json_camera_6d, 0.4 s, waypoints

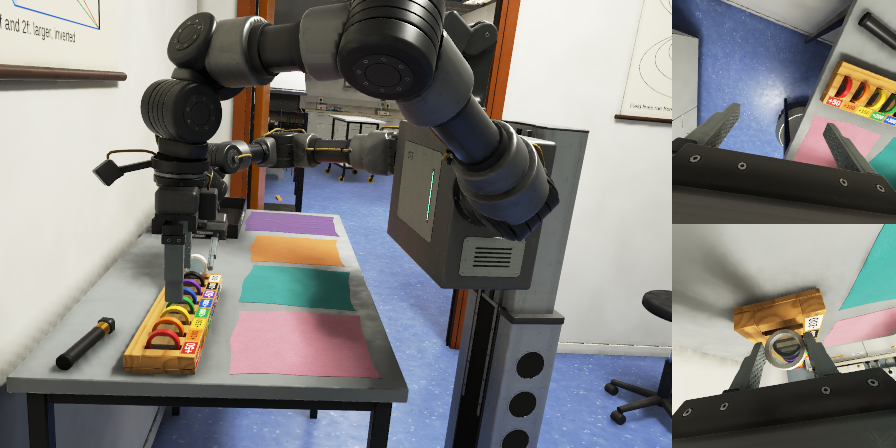R -307 86 1184, 0 86 -51, 99 6 11, 51. L -203 65 697, -9 97 25, -18 -26 95, 110. Base. Camera 464, 9 -97 -25
{"right": {"position": [-0.307, 0.086, 1.184], "rotation": [-0.123, 0.503, 0.855, 0.992, 0.062, 0.106], "gripper": 0.051}, "left": {"position": [-0.203, 0.065, 0.697], "rotation": [-0.980, -0.038, -0.195, -0.179, -0.257, 0.950], "gripper": 0.110}, "base": [0.000, 0.000, 0.000]}

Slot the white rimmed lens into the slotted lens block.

{"right": {"position": [-0.308, 0.091, 1.186], "rotation": [-0.123, 0.503, 0.855, 0.992, 0.062, 0.106], "gripper": 0.046}, "left": {"position": [-0.203, 0.065, 0.697], "rotation": [-0.980, -0.038, -0.195, -0.179, -0.257, 0.950], "gripper": 0.110}, "base": [0.000, 0.000, 0.000]}
